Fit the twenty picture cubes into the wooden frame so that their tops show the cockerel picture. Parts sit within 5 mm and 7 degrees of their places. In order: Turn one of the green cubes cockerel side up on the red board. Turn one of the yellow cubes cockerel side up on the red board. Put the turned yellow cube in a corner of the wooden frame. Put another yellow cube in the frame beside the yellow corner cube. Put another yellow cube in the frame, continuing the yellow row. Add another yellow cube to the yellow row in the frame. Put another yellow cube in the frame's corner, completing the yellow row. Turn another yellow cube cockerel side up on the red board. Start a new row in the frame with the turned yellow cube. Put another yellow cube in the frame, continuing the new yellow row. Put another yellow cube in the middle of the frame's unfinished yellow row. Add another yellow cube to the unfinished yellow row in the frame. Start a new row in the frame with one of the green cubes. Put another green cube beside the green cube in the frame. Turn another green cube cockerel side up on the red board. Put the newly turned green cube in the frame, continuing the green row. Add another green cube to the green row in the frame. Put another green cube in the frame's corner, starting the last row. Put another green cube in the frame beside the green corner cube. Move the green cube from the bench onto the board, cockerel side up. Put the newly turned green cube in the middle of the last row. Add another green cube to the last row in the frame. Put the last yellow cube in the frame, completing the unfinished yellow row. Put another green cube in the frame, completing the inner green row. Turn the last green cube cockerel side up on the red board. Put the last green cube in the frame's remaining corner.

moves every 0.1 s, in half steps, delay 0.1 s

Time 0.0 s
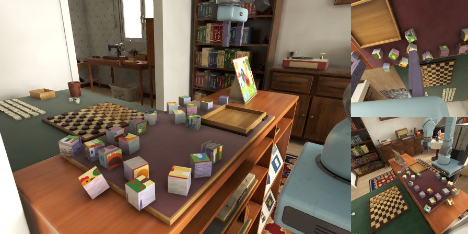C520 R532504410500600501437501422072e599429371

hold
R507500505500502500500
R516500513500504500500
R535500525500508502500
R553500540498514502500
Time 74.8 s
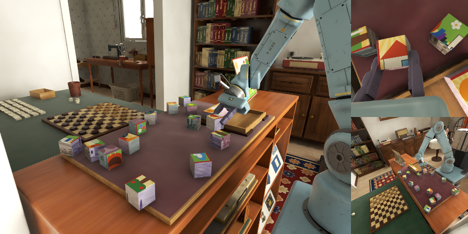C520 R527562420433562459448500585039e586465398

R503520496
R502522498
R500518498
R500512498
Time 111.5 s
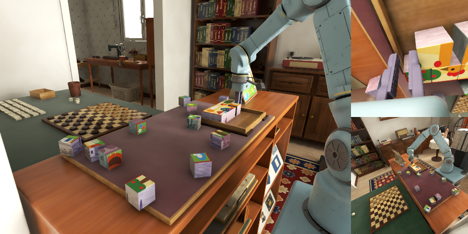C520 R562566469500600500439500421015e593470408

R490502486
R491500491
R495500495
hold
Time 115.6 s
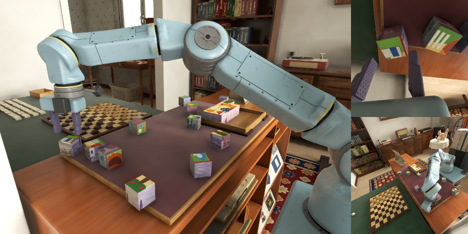C520 R432559385500600500597499474052e513505385

hold
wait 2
R500508502
R497518504
R495532503e496516514
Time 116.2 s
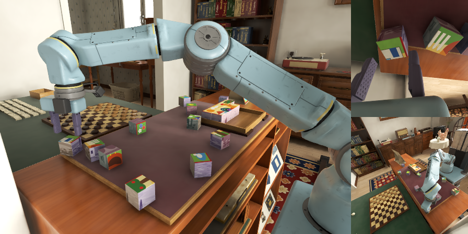C520 R432560385500600500597500474052e513505385

R495540503
R497536504
R498524500500500500479
R498512500
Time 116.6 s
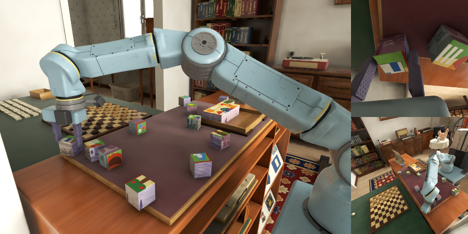C520 R431567386500600500597500474052e512508388

R496506501
hold
hold
hold
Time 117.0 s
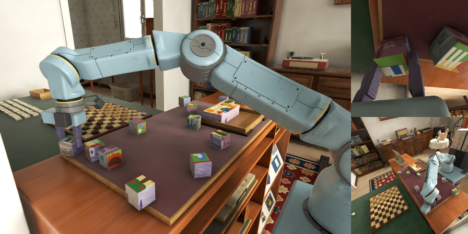C520 R431568386500600500597500474039e511510388

R500492500
R500480500500500500490
R500462500
R504450501500502500500
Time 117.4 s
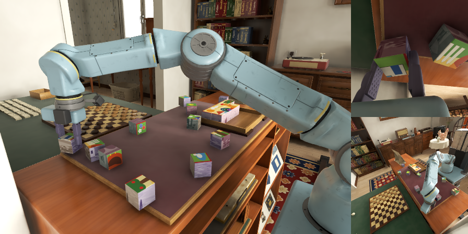C520 R431566386500600500597500474039e512509387

R521446507500512500500
R544450517500522500500
R571462527500534500500
R590474532500546500500
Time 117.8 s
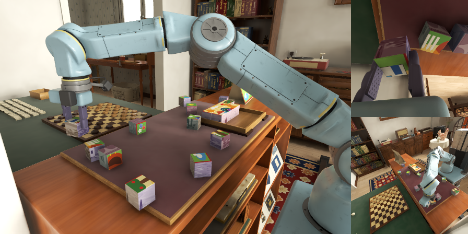C520 R437554389500600500593500463039e517501388

R604480536500552500500e597424539
R613482541500556498500e603426529
R611484541500556498500e599430513
R613482539500558498500e599432501
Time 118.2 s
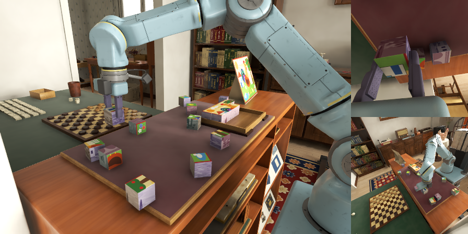C520 R457550396500600500575500433039e538484396

R611484539500556500500
R611488541500556500500
R613492541500558498500
R611498541498556498500
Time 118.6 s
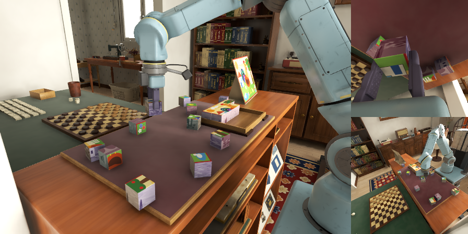C520 R485547406499600500534501406039e559470394

R611502541500556500500
R613506543500556500500
R613508541500556498500
R613510541500558498500
